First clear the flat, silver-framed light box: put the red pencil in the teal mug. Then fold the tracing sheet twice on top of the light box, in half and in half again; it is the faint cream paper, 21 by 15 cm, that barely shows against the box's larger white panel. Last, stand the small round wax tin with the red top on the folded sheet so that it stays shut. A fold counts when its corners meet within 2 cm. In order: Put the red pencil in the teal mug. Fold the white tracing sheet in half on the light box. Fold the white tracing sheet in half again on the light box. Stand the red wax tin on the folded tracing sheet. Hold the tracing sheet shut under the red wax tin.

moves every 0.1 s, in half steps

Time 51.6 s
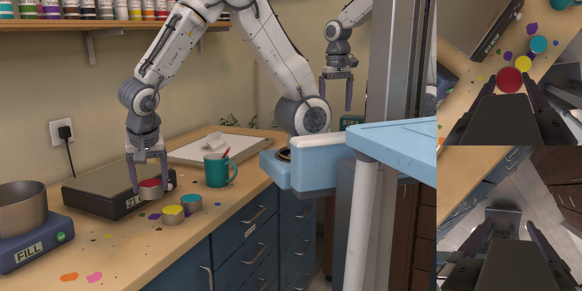C517 R594564549500600500598500521080e632466496 L456587457494594535599500516058e510476453

L529416606
L532432618502498501500
L532442625502496501500
L532452628
L532462631501496498500
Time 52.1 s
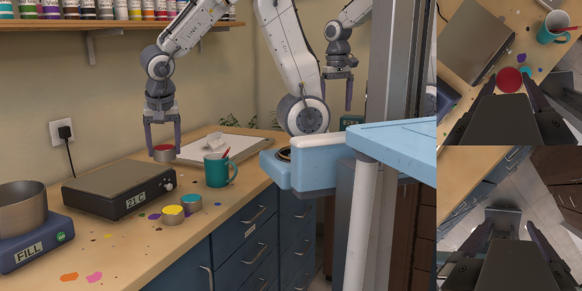C517 R594564549500600500598500521080e632466496 L463572482493594535598501519058e526469464

L534472632501496498500
L534478635501496498500
L534486635502496501500
L533492637502496501500
L533498637502494501500
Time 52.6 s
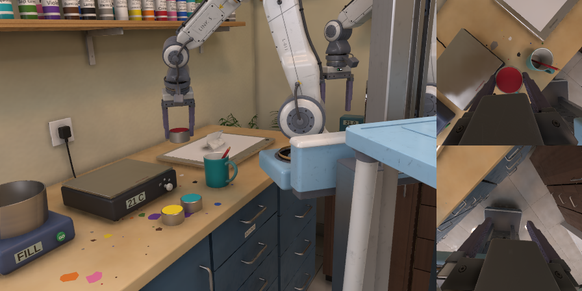C517 R594564549500600500598500521080e632466496 L470568510492594534598500521058e533467471

L535498638
L535500638503496500500
L535500638503496500500
L533500637
L532500638500496500500
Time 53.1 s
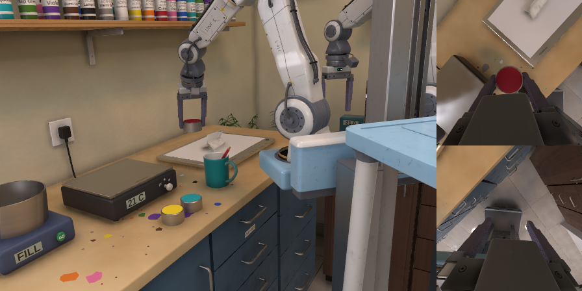C517 R594564549500600500598500521080e632466496 L477568538491593534597500525058e532468479

L532500638500496500500
L534504639502494501500
L535506638
L536510633503496500500
L531514623501496498500
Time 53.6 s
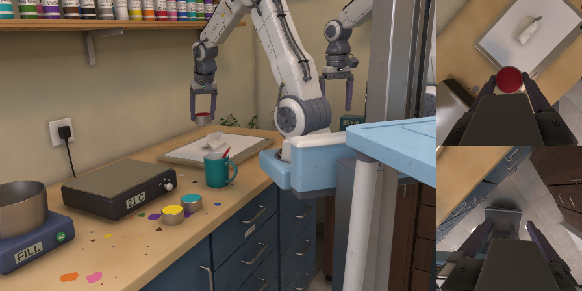C517 R594564549500600500598500521080e632466496 L485569570490593534596501528058e529473494

L528516610
L525518601
L526520596502498501500
L525522593502496501500
L524524592
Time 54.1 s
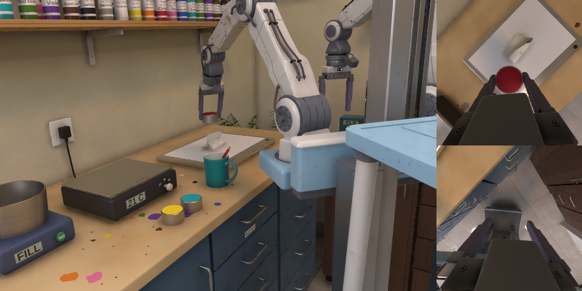C517 R594564549500600500598500521080e632466496 L490573589489594534595500530058e527481509

L524526592
L522530591501498498500
L524532592501496498500
L522534588
L520532580
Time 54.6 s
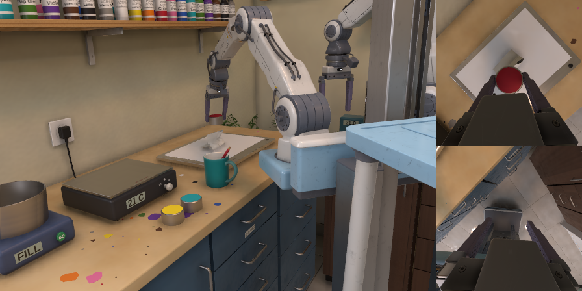C517 R594564549500600500598500521080e632466496 L495580610489594534595500533058e527493523

L517528568502498501500
L511516543
L506508522
hold
hold
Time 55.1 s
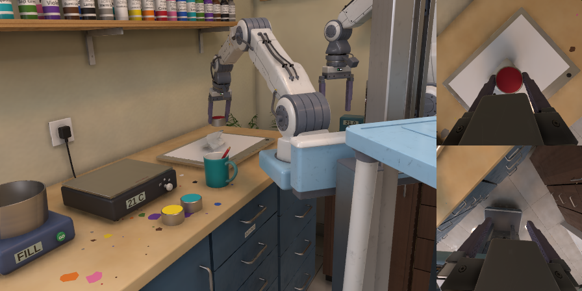C517 R594564549500600500598500521080e632466496 L497583618488593534594500533058e527500530

hold
hold
L497512500
L493526502
L488538506
L483540510
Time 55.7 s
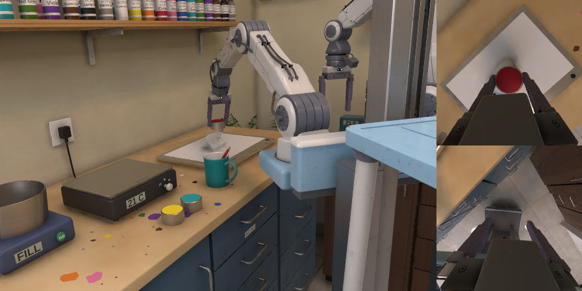C517 R594564549500600500598500521080e632466496 L496587618488593534594500533058e527502531

L479538512
L476534512
L476532512
L477528511
L482520507
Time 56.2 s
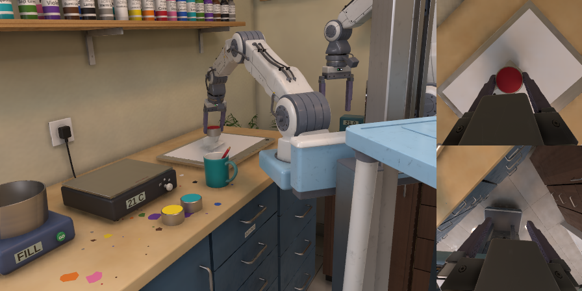C517 R594564549500600500598500521080e632466496 L491594621488593534594500533058e523509534

hold
hold
hold
L495516504
L488530506
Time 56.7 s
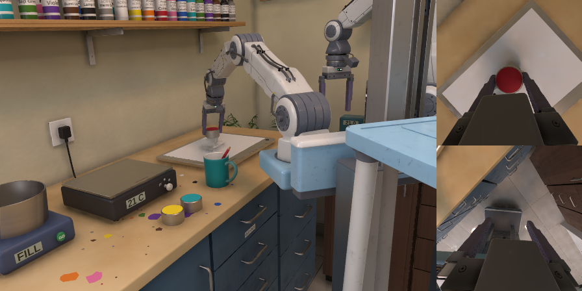C517 R594564549500600500598500521080e632466496 L490596621488593534594500533058e523510535

L484542508
L487542508
L492536504
L496530502
hold
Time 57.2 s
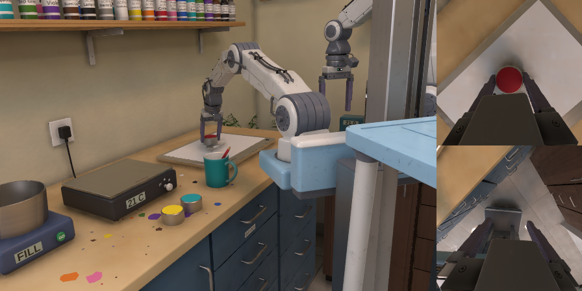C517 R594564549500600500598500521080e632466496 L488604622488593534594500533058e521517537

hold
hold
hold
R479506519505494504460 L500484500
R455512541511486508460 L500466500
R427520568519478514460 L500448500
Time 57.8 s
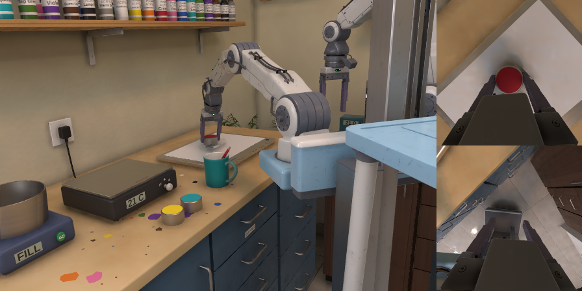C517 R593565550499600501597500522063e631467498 L488604622488593534594500533058e521516537

R410524585523472519460 L500438500
R398528594526470522461 L500436500
R393528597528468523500 L499436502
R393528597529468521500 L500442500
R393526597531468523500 L500450500
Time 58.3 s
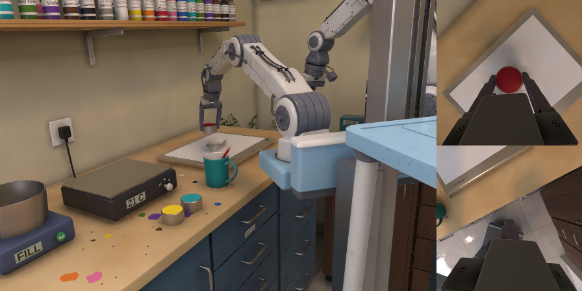C517 R573570568484597516590508542000e621471509 L488591622488593534594500533058e522511535

R393526597531468523500 L500466500
R393526597529468524500
R393526597528468523500
R393526597528468523500
R394524596529468521500
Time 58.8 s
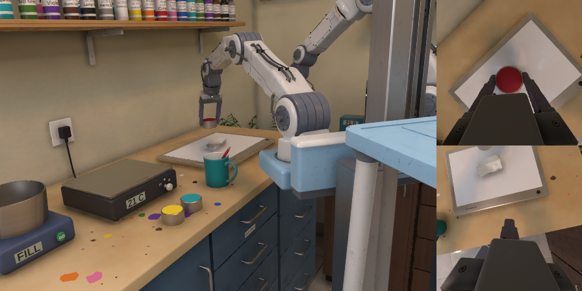C517 R548576590462587530575510566000e611480523 L488586622488593534594500533058e522509534

R394524596531468523500
R394528593531468523500
R395532589528468523500
R403538577525472521500
R413542567521476518500
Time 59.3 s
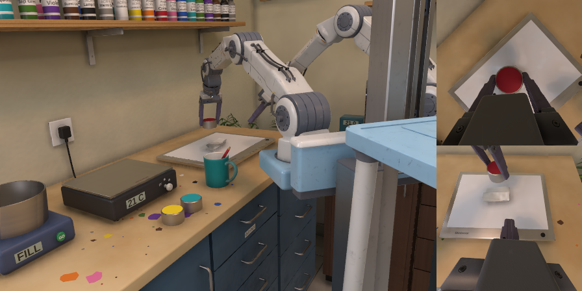C517 R527583609442574534556506582000e601496537 L488586622488593534594500533058e522509534

R422548554518480516500
R431552546518482513500
R441552533514484511500
R452546524511488508500
R469530515507492508500
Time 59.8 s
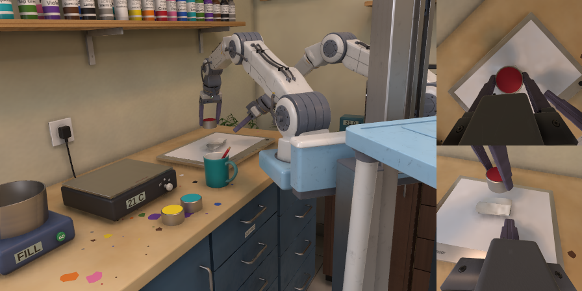C517 R513594618432565534545500589000e594515546 L488586622488593534594500533058e522509534

hold
hold
hold
R500500500
hold
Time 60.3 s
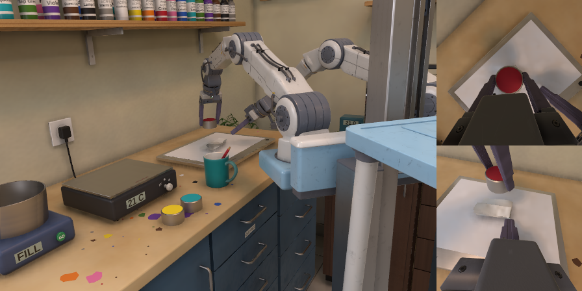C517 R511596619430563534543500590000e593518547 L488586622488593534594500533058e522509534

R497508500 L496508502
R495520504 L486526505
R491532506 L476548509
R488540506 L469562512
R487540508 L470562513
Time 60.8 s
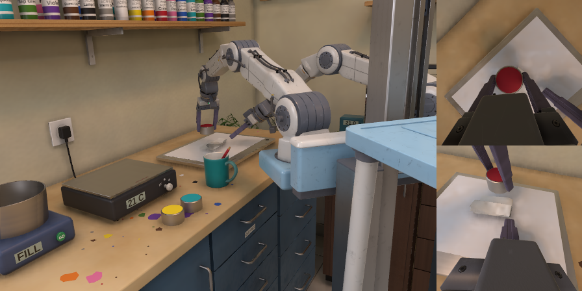C517 R509601619430563534543500590000e592522548 L484594624488593534594500533058e520515536

R487538508 L478552509
R491530506 L488544506
L493538502
L497536500
L497532500
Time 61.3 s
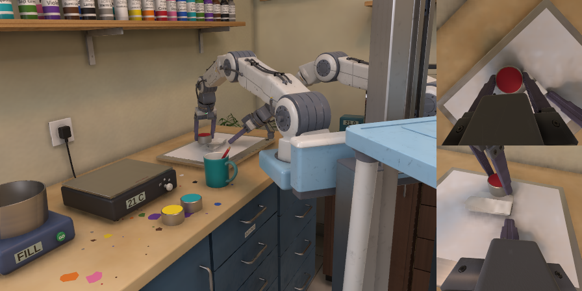C517 R508606620430563534543500590000e591528549 L481603625488593534594500533058e517523538

L500524500
L500514500
hold
hold
R491502506
R484502511
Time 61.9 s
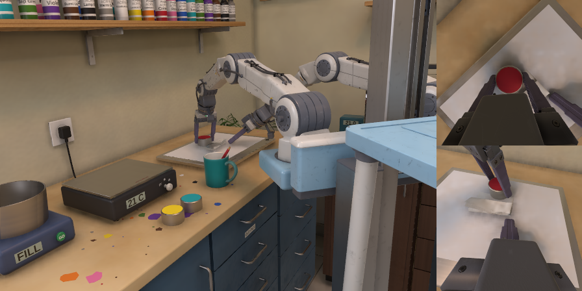C517 R508606620430563534543500590000e591528549 L481605625488593534594500533058e517524539

R479500512
R479496512
R480492510
R479488512
R477488511
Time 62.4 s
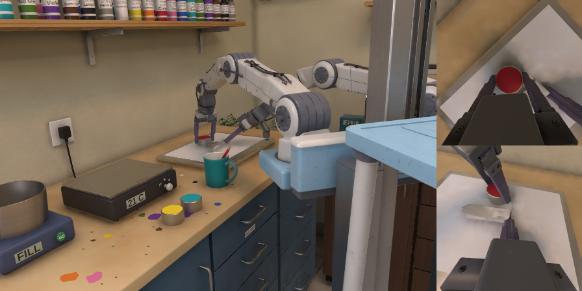C517 R503605623430563534543500590000e589534549 L481605625488593534594500533058e517524539

R476490512
R477498511
R481506509
R486514505
R492516504
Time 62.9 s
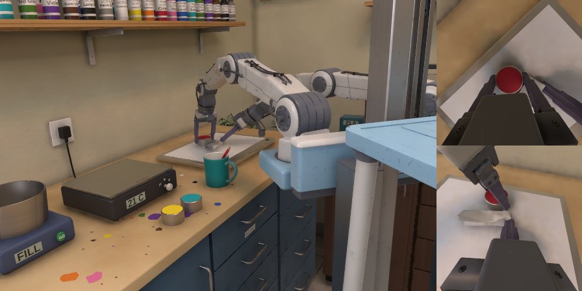C517 R499605625430563534543500590000e588541550 L481605625488593534594500533058e517524539

R496514502
hold
hold
hold
R500508500 L500482500
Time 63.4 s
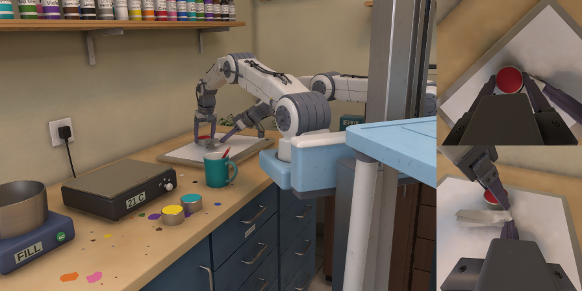C517 R499606625430562534543500590000e588543550 L481605625488593534594500533058e517524539

L500458500
R501510498 L501432496500504500500
L506420485500508500500
R509508494 L520426463498518499500
R518508489 L534436443498526499500
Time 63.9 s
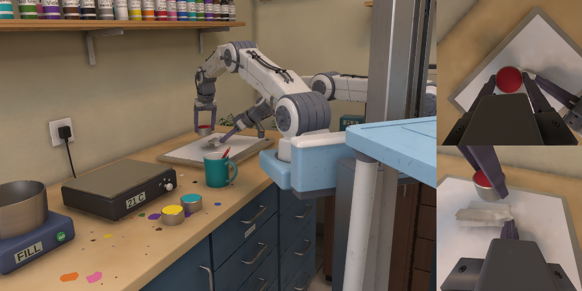C517 R499606625429562534543500590000e588543550 L483592621490593535596500527058e518515536

R529508484 L548456431500532500500
R535508483 L558476426500534500500
R536510482 L562494426500536500500
R538510483 L564502428498536499500
R536510482 L565506429497536500500
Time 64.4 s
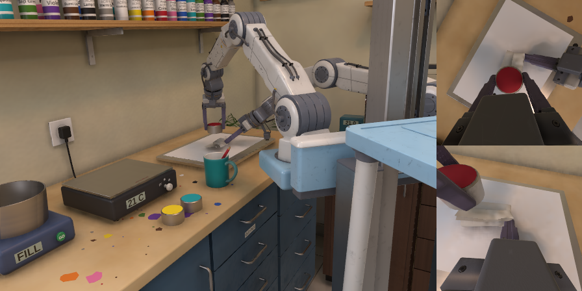C517 R505606622429562534543500590000e590533550 L495588606499593536600500503058e522496525

R535508483 L565506429497534500500
R526508489 L559506437500532500500
L548504446500526500500
L531504465500518500500
hold
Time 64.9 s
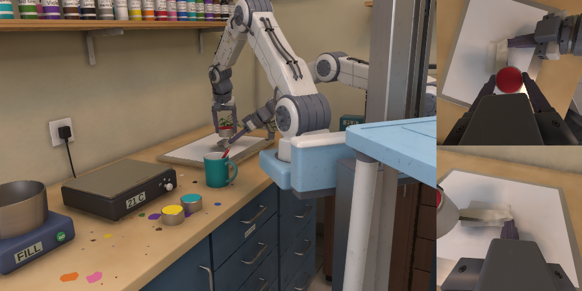C517 R508606620429562534543500590000e591528549 L505589595505593536599501484058e526487518

hold
R504508498
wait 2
R504510498 L523502499500508500500
R504512498 L542506501500516500500
L556520504500524500500
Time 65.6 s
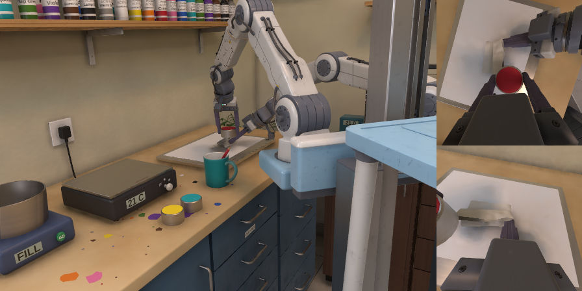C517 R508606620429562534543500590000e591528549 L508589595507593535598500479058e527487518

L550534510500526500500
L535550513498524499500
L517554520500520500500
L503546527501512498500
L492534531
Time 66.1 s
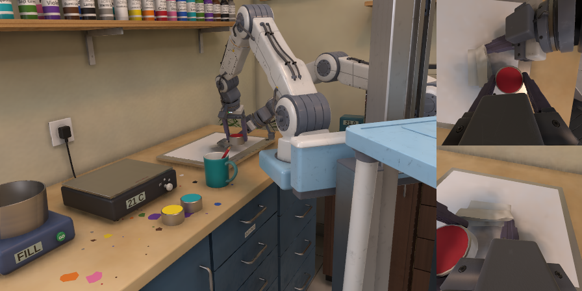C517 R508606620429562534543500590000e591528549 L515598598513593533593500464058e527492523

L486522532500502500500
L485514531
L484510528
L484510525
L483512520
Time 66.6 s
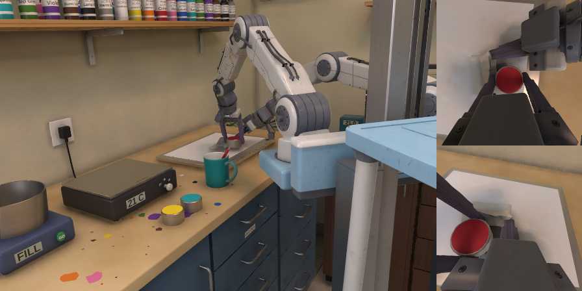C517 R508606620429562534543500590000e591528549 L512602604513594533593500463058e525499528

L484514515
L487516510
L490516507
L493514502
L496510502
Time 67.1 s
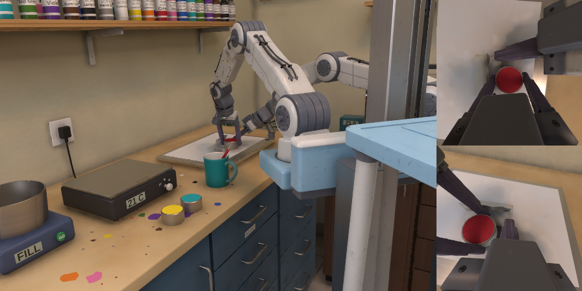C517 R508606620429562534543500590000e591528549 L510604606513593533593501463058e524502530

hold
hold
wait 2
L498494499
L494484501
L486478505
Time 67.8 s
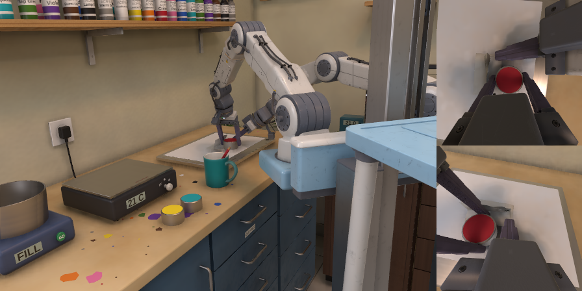C517 R508606620429562534543500590000e591528549 L509604607513593533593500463058e523502530

L477478511
L473486513
L471492516
L471498519
L473500520
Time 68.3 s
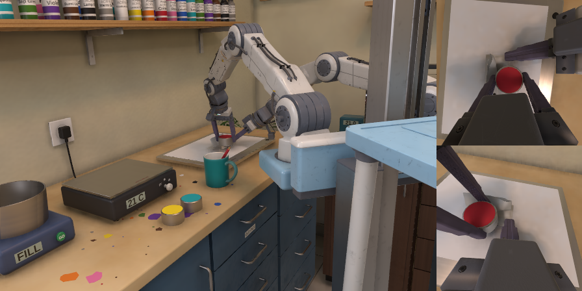C517 R508606620429562534543500590000e591528549 L504601609513593533593500463058e521504530

L476502519
L477502518
hold
hold
L498500503
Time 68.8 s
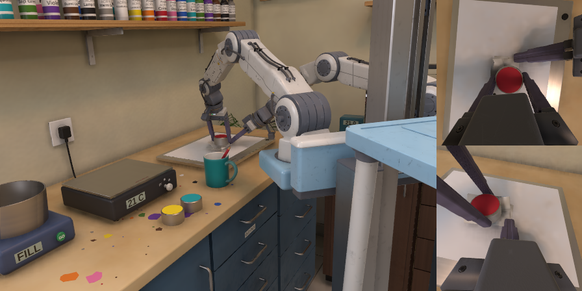C517 R508606620429562534543500590000e591528549 L500601612513593533593500463058e519508532

hold
hold
hold
L492500507
L485502514
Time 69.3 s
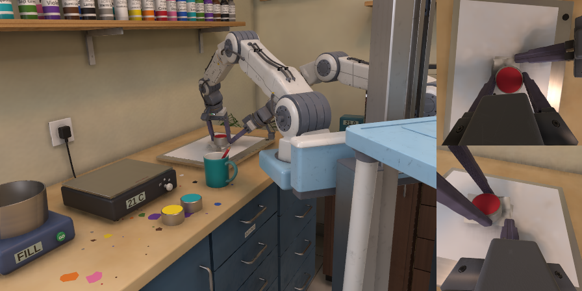C517 R508606620429562534543500590000e591528549 L499601613513593533593500463058e519508532

L480504520
L482506524
L486508522
L491512518
L496514512
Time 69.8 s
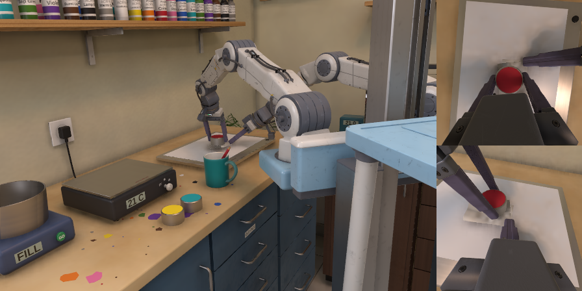C517 R508606620429562534543500590000e591528549 L496603617513593533593500463058e517515535

L497516508
L499512504
hold
hold
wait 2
R511498498
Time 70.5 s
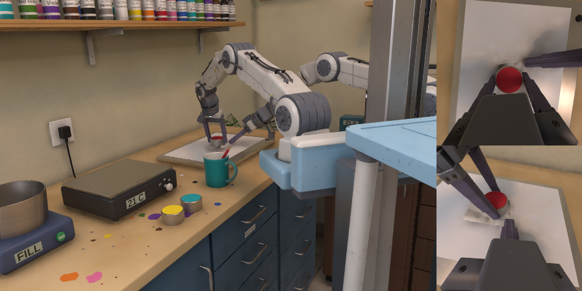C517 R508606620429562534543500590000e591528549 L496604618513593533593500463058e517517535

R520484497
R536468499
R550454500
R567450500
R580448500
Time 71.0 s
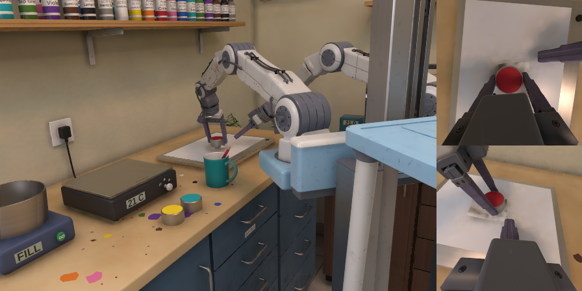C517 R516600620430563534543500590000e595519549 L496605618513593533593500463058e517517535

R586448499
R587448500
R576456499
R560464500
R536480499
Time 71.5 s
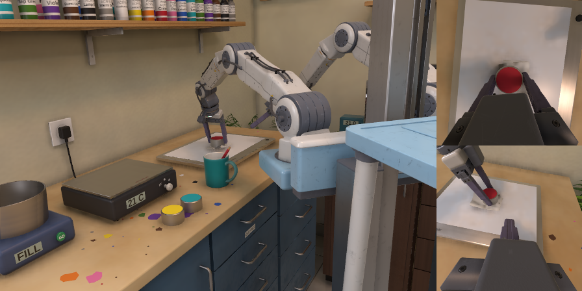C517 R532590620430563534543500590000e605505548 L496605618513593533593500463058e517517535

R517490500
hold
hold
hold
L500502500500500500522
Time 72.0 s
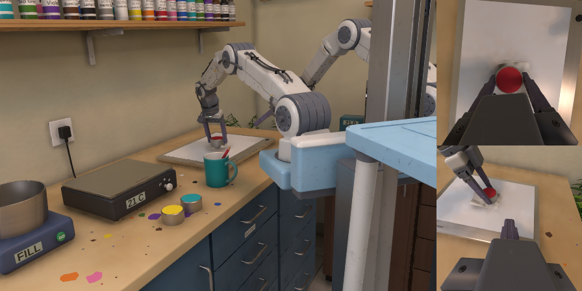C517 R535588620430563534543500590000e607504547 L496605618513593533593500463058e517517535

hold
hold
hold
L498486499
L498464496
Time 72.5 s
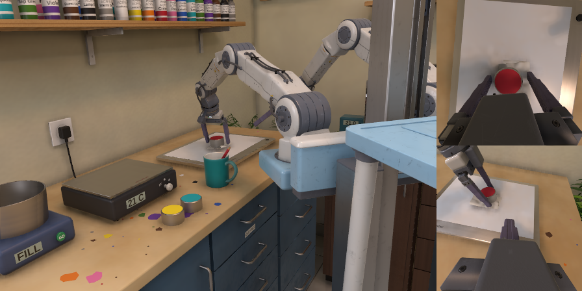C517 R534588620430563534543500590000e607504547 L496605618513593533593500463080e517517535

L496438492
L495420484
L488408469
L480400453
L478404446
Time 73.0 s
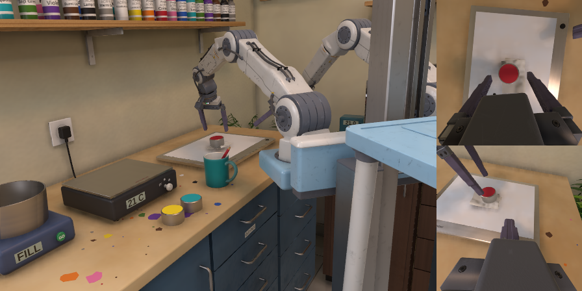C517 R534588620430563534543500590000e607504547 L494589613513593533593500463080e517506530

L480420450
L487444463
hold
hold
hold
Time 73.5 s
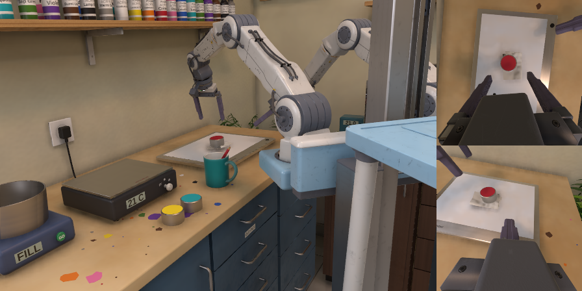C517 R535588620430563534543500590000e607504547 L491577606513593533593500463080e517497523

hold
R500500500500500500540
R500500500500500500540
R500500500500500500540
R500500500500500500540
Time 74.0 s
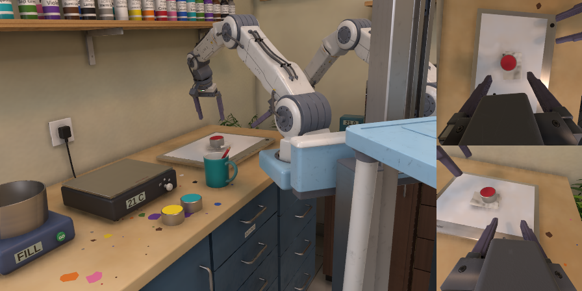C517 R534588620430563534543500590052e607504547 L491577606513593533593500463080e517498524

hold
hold
hold
hold
hold
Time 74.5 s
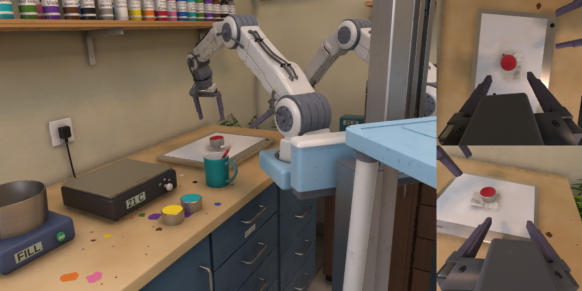C517 R534588620430563534543500590080e607504547 L491577606513593533593500463080e517498524

hold
hold
hold
hold
hold
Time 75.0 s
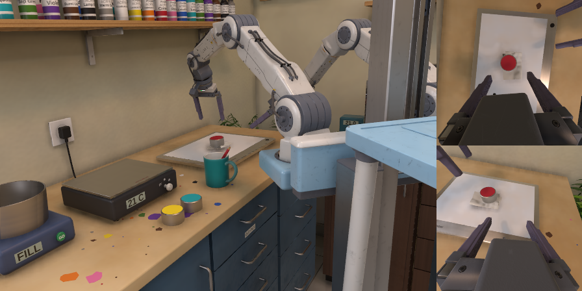C517 R534588620430563534543500590080e607504547 L491577606513593533593500463080e517498524

done
